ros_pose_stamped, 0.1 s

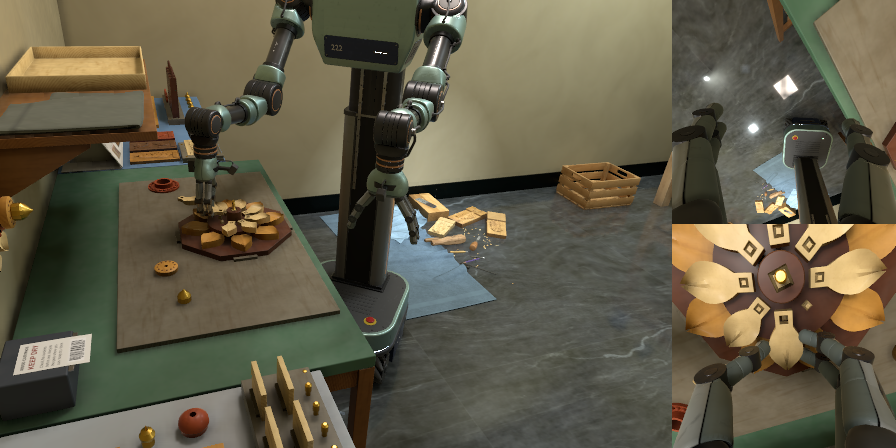R 589 -259 81, 0 0 -100, 96 29 0, 30, tips 0 -23 145, 12 24 147, -12 24 147. L 656 237 160, 0 0 -100, 0 -100 0, 126, tips 0 75 145, 12 -74 147, -12 -74 147. Base. Camera 1688 456 720, -84 -27 -47, -33 94 5
right_pose: {position: {x: 0.5888, y: -0.2585, z: 0.0807}, orientation: {x: 0.594, y: 0.804, z: 0.001, w: 0.002}}
right_gripper: {position: 0.0298}
right_thumb: {thumb_x: 0.0000, thumb_y: -0.0231, thumb_z: 0.1451}
right_index: {index_x: 0.0115, index_y: 0.0239, index_z: 0.1465}
right_middle: {middle_x: -0.0115, middle_y: 0.0239, middle_z: 0.1465}
left_pose: {position: {x: 0.6561, y: 0.2372, z: 0.1602}, orientation: {x: -1.000, y: 0.000, z: 0.001, w: 0.000}}
left_gripper: {position: 0.1261}
left_thumb: {thumb_x: 0.0000, thumb_y: 0.0751, thumb_z: 0.1454}
left_index: {index_x: 0.0115, index_y: -0.0741, index_z: 0.1465}
left_middle: {middle_x: -0.0115, middle_y: -0.0741, middle_z: 0.1465}
base: {forward: 0.0000, left: 0.0000, turn_left: 0.000}

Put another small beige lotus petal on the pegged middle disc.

right_pose: {position: {x: 0.5890, y: -0.2592, z: 0.0799}, orientation: {x: 0.596, y: 0.803, z: -0.001, w: 0.001}}
right_gripper: {position: 0.0154}
right_thumb: {thumb_x: 0.0000, thumb_y: -0.0075, thumb_z: 0.1395}
right_index: {index_x: 0.0115, index_y: 0.0100, index_z: 0.1427}
right_middle: {middle_x: -0.0115, middle_y: 0.0111, middle_z: 0.1428}
left_pose: {position: {x: 0.6560, y: 0.2371, z: 0.1603}, orientation: {x: -1.000, y: 0.000, z: 0.001, w: 0.001}}
base: {forward: 0.0003, left: 0.0001, turn_left: 0.000}
